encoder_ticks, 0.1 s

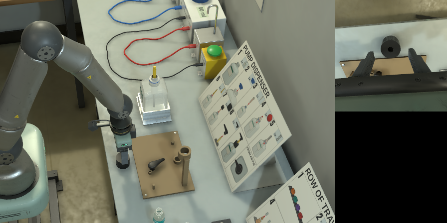R joints -8 20 0 135 0 25 7, 389 51 68, 0 0 -100, -1 100 0, 69. Torso joints 505. Base. Camera 261 -1044 1529, 16 64 -75, 98 -21 3
1955,2272,2049,3583,2049,2335,2133,69,505,0,0,2048

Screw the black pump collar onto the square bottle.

1955,2280,2049,3583,2049,2327,2133,69,505,0,0,2048
